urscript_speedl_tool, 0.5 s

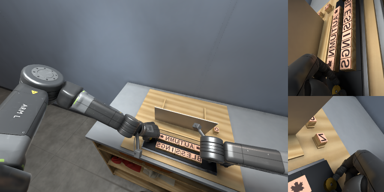R 319 585 207, 0 100 0, 97 0 23, 6, tips 10 32 123, 16 63 124, 6 44 65, -10 41 58, -21 40 53. L 34 584 306, -6 98 20, -97 -1 -22, 3, tips 20 -35 123, 16 -62 125, 7 -43 68, -10 -40 60, -21 -40 54. Base. Head 7 42. Camera 1488, 0 67 74, 100 0 0

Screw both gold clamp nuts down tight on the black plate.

speedl(in_tool([-0.001, 0.000, -0.002, 0.01, 0.00, 0.48]), a=5) # right
rq_move(255) # right
set_thumb([0.006, -0.001, 0.000]) # right
set_index([0.000, 0.000, 0.000]) # right
set_middle([0.000, 0.002, -0.004]) # right
set_ring([-0.002, 0.004, -0.005]) # right
set_little([-0.001, 0.002, -0.003]) # right
speedl(in_tool([0.001, -0.002, -0.002, 0.10, -0.01, 0.44]), a=5) # left
rq_move(251) # left
set_thumb([-0.003, 0.007, 0.001]) # left
set_index([-0.003, -0.006, 0.003]) # left
set_middle([0.000, -0.002, -0.006]) # left
set_ring([0.000, -0.003, -0.005]) # left
set_little([-0.002, -0.001, -0.005]) # left
set_base([-0.001, 0.000, 0.001])
set_head([0.00, 0.00])
